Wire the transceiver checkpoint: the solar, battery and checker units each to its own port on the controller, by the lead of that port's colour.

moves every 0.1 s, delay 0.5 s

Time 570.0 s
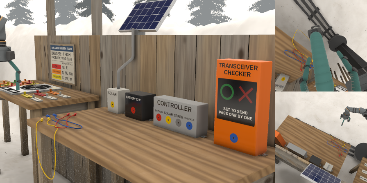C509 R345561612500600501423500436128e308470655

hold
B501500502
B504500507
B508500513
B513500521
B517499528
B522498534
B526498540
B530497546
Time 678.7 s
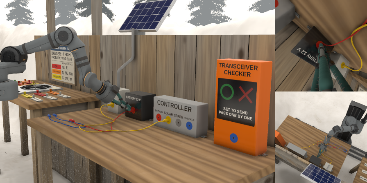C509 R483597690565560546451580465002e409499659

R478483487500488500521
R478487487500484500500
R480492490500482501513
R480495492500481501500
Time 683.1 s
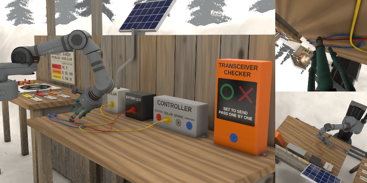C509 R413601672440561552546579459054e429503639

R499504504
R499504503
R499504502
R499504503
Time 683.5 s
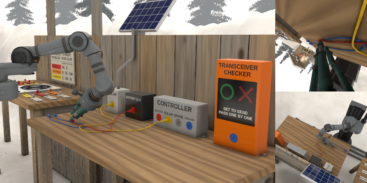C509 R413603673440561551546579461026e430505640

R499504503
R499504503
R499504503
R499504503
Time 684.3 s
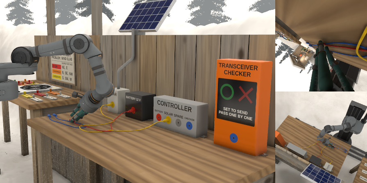C509 R412606676439561551547579461026e430508642

hold
hold
hold
R500502500500500500490
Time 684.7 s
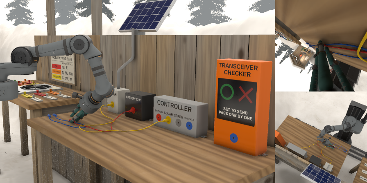C509 R412607677439561551547579461026e430509643

R500504500500500499474
R500505500
R500506500
hold
hold
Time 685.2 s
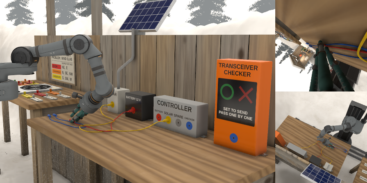C509 R412607677439561551547579461026e430508643

hold
hold
hold
hold
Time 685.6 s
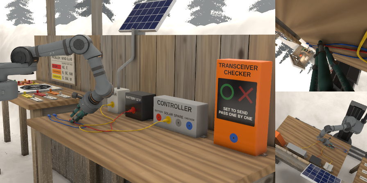C509 R412607677439561551547579461026e431509643

hold
hold
hold
R500502501500500500500
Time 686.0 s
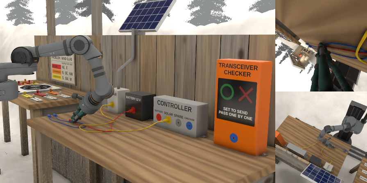C509 R412608676439561551547579461010e431509643

hold
hold
hold
hold
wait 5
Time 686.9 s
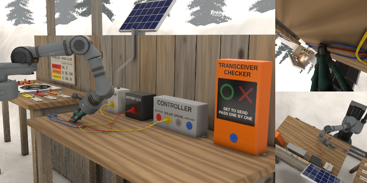C509 R412608677439561551547579461009e431509643

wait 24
R501496501
R503490500
R507483498
R509480496
R508484496
R504490498
R502495500
hold
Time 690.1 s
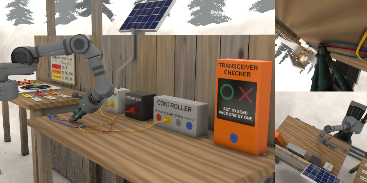C509 R412606677440562550547579460009e430508643

R500500500
hold
hold
hold
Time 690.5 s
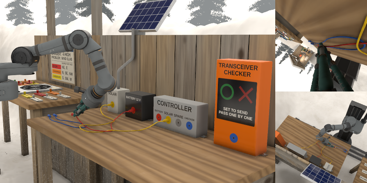C509 R415599675440562551547579460009e430503642

hold
hold
hold
hold
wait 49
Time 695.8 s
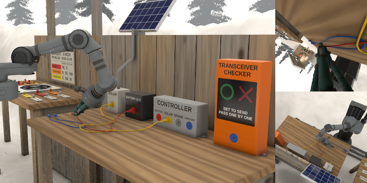C509 R415599675439561551547579461009e430503642

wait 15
R505496496
R511493491
R521490484500504500500
R529488480501509500500
R530489479501514500500
R527492482500518500500
R525494484500519500500
R525495485500519500500
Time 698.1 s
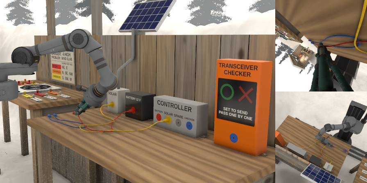C509 R418597673440562550547579460009e430502641

R526496486500519500500
R527497486500519500500
R527497486500519499500
R527498487500519499500
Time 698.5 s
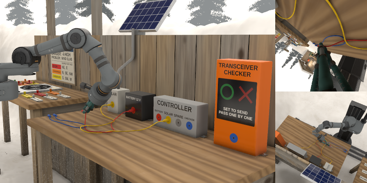C509 R430593665450561561539579453009e430502629

R527498488500519500500
R527499488500519500500
R528499488500519500500
R528500488500519499500
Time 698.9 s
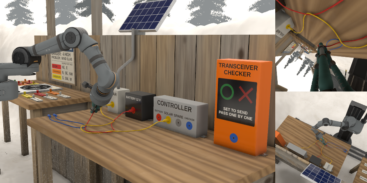C509 R442591658471561574522579443009e428501619

R528500489500519499500
R528500490500519500500
R529501491500519500500
R530502491500519499500
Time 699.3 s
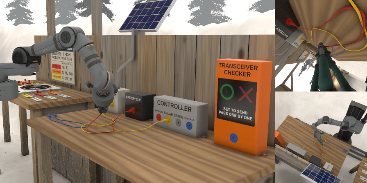C509 R454590652493561579505579439009e425500613

R530502491500519499500
R530502492500519500500
R530503494500519500500
R530503495499519500500
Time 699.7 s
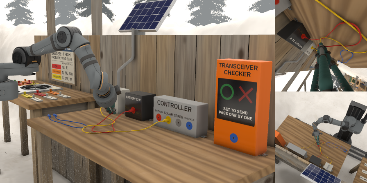C509 R466591647515561578488579440009e422500610

R529503496499519499500
R530504497499520499500
R534506499500519499500
R538507502500517500500
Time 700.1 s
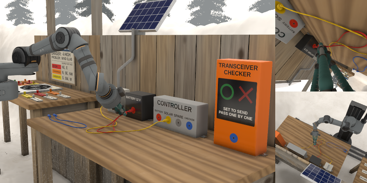C509 R479592644536561571472579446009e421501611

R537508505500511500500
R532508509499505499500
R523506508499502499500
R514503507
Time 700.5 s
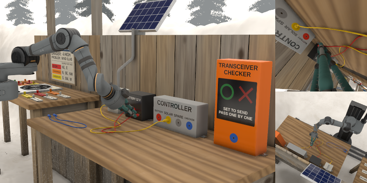C509 R492594641554561558458579456009e420502616

R506501504
hold
hold
hold
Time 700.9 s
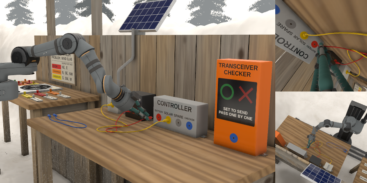C509 R506597643561561550452579462009e424507622

hold
hold
hold
hold
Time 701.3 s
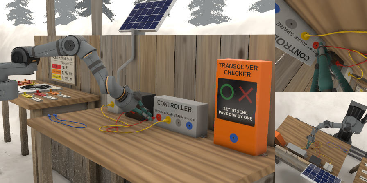C509 R509598644562561549452579462009e426509624

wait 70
R502499502
R503498503
R504498504
R504498503500501500500
R504499504
R504499504
R504500503
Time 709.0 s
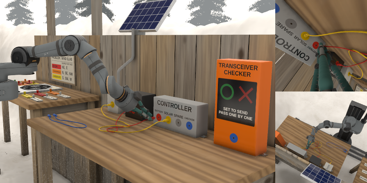C509 R509598645562561549452579462009e426509624

R504502501
R503504501
R504504501
R504503501
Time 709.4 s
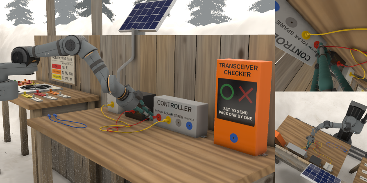C509 R511597646562561549452579462009e427509625

R504503501
R504504501
R505504501
R500500500
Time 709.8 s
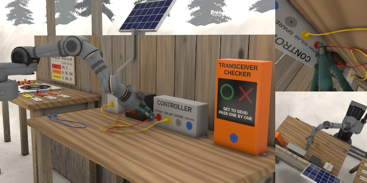C509 R512598647562561549452579462009e427510626

hold
hold
hold
hold
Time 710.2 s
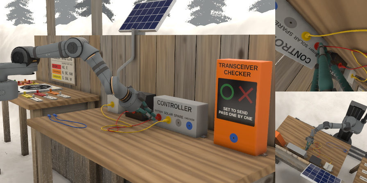C509 R514599648562561549452579462009e429512626

hold
R500498501
R500496502
R502496505
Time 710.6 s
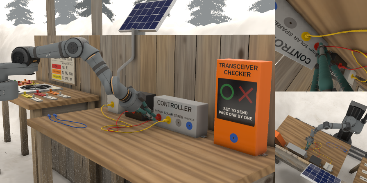C509 R514599648562561549452579462009e428512626

R505497508
R508498511
R510498514
R512498516
